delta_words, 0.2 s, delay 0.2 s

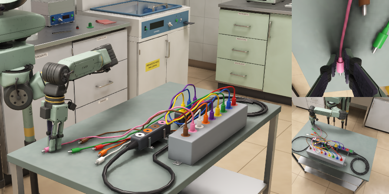R -309 706 1498, -8 99 -10, 72 -1 -70, 14. Base. Camera 1576, 0 33 94, 100 -1 0

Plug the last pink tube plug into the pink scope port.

R right 2 up 32 away 1 cw 1 tipright 1 close 14 B500500500
